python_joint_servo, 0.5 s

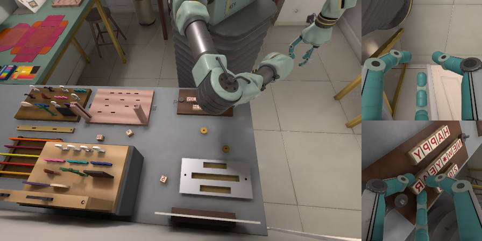R joints 79 32 -107 120 -129 132 59, 272 -229 40, -45 -47 -76, -89 33 32, 22, tips 0 -22 147, 14 8 145, -17 10 146. L joints 92 34 -97 127 -124 101 137, 380 120 109, 0 0 -100, 25 97 0, 39, tips 0 27 147, 24 -13 147, -23 -14 147. Torso joints 345. Base. Camera 525 -612 640, -41 27 -87, 64 77 -7
right.servo_j([1.380, 0.556, -1.867, 2.103, -2.257, 2.303, 1.022])
right.gripper.move(0.022)
right.move_thumb(0.000, -0.022, 0.147)
right.move_index(0.014, 0.008, 0.145)
right.move_middle(-0.017, 0.010, 0.146)
left.servo_j([1.608, 0.598, -1.700, 2.222, -2.167, 1.767, 2.395])
left.gripper.move(0.039)
left.move_thumb(0.000, 0.027, 0.147)
left.move_index(0.024, -0.013, 0.147)
left.move_middle(-0.023, -0.014, 0.147)
torso.move(0.345)
base.move(0.000, 0.000, 0.000)

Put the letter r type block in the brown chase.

right.servo_j([1.376, 0.571, -1.863, 2.090, -2.242, 2.288, 0.988])
right.gripper.move(0.020)
right.move_thumb(0.000, -0.019, 0.146)
right.move_index(0.016, 0.009, 0.145)
right.move_middle(-0.016, 0.007, 0.146)
left.gripper.move(0.038)
